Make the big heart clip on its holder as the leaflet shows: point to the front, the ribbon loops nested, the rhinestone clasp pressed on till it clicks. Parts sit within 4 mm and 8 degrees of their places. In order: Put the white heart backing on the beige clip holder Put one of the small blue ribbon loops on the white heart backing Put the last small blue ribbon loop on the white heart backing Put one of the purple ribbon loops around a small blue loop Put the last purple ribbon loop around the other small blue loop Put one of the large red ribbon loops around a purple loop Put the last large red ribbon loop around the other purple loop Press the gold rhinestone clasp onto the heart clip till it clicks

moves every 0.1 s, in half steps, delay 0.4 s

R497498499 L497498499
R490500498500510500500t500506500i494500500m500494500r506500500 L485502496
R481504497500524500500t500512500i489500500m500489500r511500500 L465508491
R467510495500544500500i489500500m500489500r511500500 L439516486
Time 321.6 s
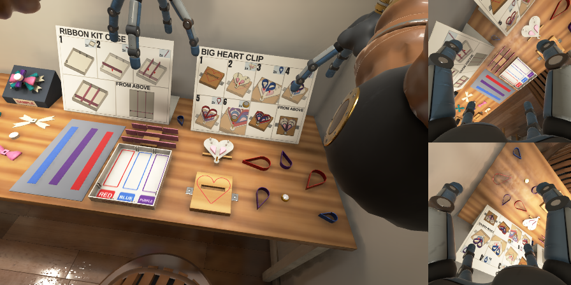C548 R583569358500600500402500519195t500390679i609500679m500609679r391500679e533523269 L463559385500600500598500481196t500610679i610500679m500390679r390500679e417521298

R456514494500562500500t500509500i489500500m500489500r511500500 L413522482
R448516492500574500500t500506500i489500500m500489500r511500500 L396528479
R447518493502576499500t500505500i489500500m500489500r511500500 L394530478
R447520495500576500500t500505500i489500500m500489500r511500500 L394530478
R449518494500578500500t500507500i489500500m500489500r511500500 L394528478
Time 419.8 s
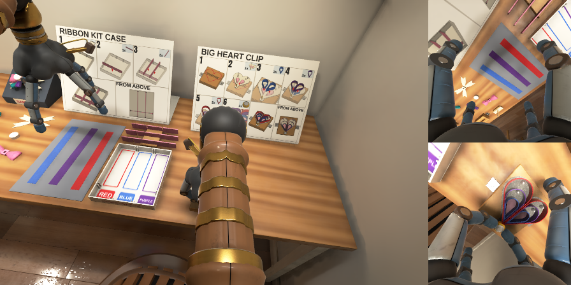C548 R506632310500600500599500487019t500481662i621500674m500519662r379500674e505543208 L397603372500600500598500481196t500610679i610500679m500390679r390500679e400551270

hold
hold
hold
R499504498
R499508498
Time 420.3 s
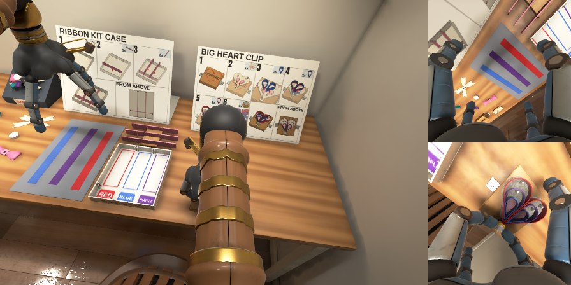C548 R506631311500600500599500487019t500481662i621500674m500519662r379500674e505543208 L397603372500600500598500481196t500610679i610500679m500390679r390500679e400551270

hold
hold
Rt500502499m501497499
Rt500501500m500499500
Rt500499500m500501500
Rt500498500m500501500
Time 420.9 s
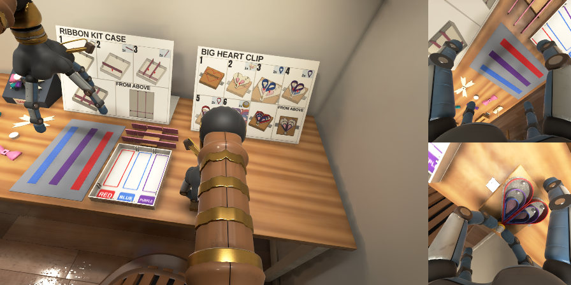C548 R506632311500600500599500487019t500481662i621500674m500519662r379500674e505543208 L397603372500600500598500481196t500610679i610500679m500390679r390500679e400551270

Rt500497500m500502500
Rt500497500m500503500
Rt500494500i505500498m500506500r496500498
Rt500493500i513500492m500509500r486500492
Rt500494501i519500488m501507501r482500489
Ri518500488r484500489
R501496497i513500491r489500491
R501478497i507500494
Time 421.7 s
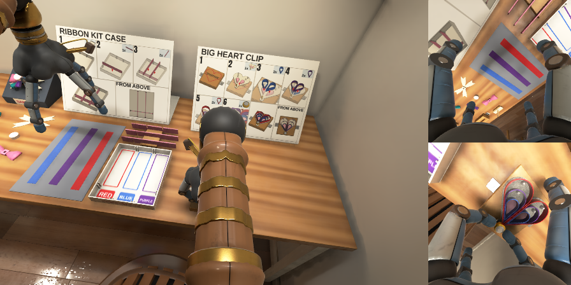C548 R506633311500600500599500487029t500475662i623500673m499524662r377500674e505543208 L397603372500600500598500481196t500610679i610500679m500390679r390500679e400551270

R502458499i503500497
R498440501r497500497
R494430505i505500496
R486424517r497500497
R478422530r496500497
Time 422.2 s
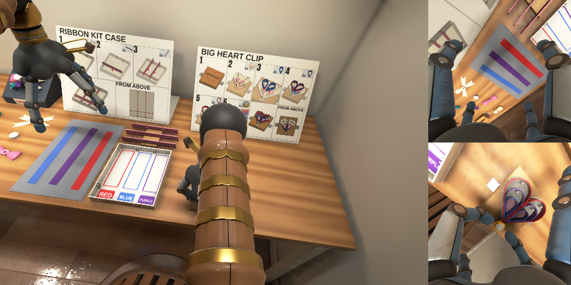C548 R506629311500600500599500487039t500471663i643500660m500530663r360500663e505543208 L397603372500600500598500481196t500610679i610500679m500390679r390500679e400551270

R478434530i501500499r495500496
R483452521
R492474510r495500496
Rr495500496
R499498498500500500500
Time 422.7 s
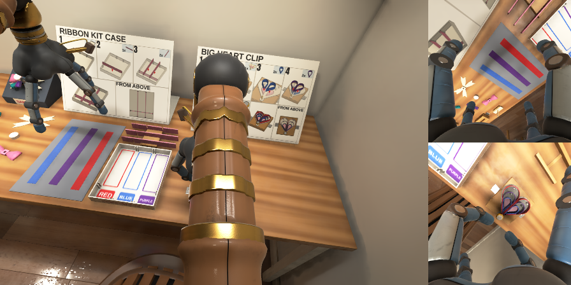C548 R502610315500600500599500487040t500471663i647500657m500530663r362500664e505544210 L397603372500600500598500481196t500610679i610500679m500390679r390500679e400551270

hold
R501500497
hold
hold
hold
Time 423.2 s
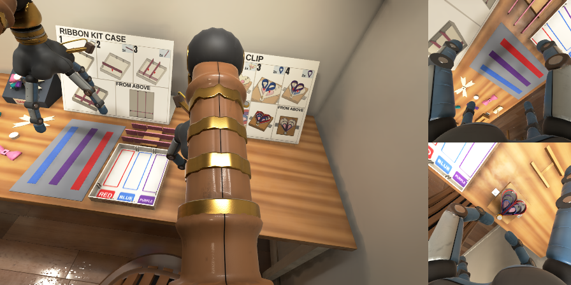C548 R501605318500600500599500487040t500471663i646500657m500530663r355500658e506545214 L397603372500600500598500481196t500610679i610500679m500390679r390500679e400551270

hold
hold
hold
hold
hold
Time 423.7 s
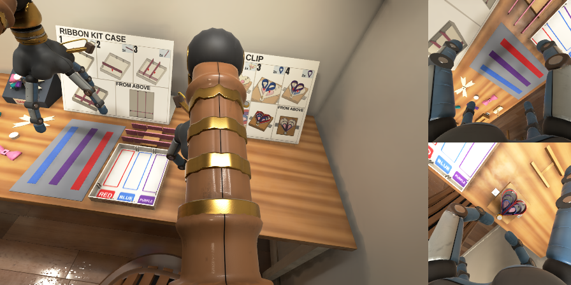C548 R501605318500600500599500487040t500471663i646500657m500530663r354500658e506545214 L397603372500600500598500481196t500610679i610500679m500390679r390500679e400551270

hold
hold
hold
hold
hold
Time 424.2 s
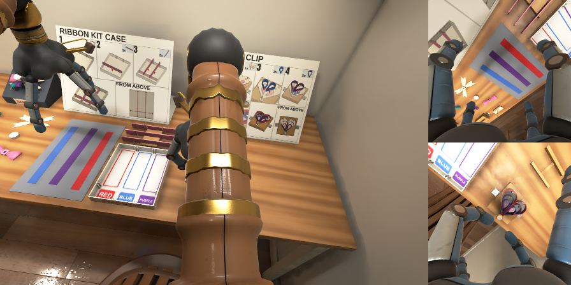C548 R501605318500600500599500487040t500471663i646500657m500530663r354500658e506545214 L397603372500600500598500481196t500610679i610500679m500390679r390500679e400551270

done
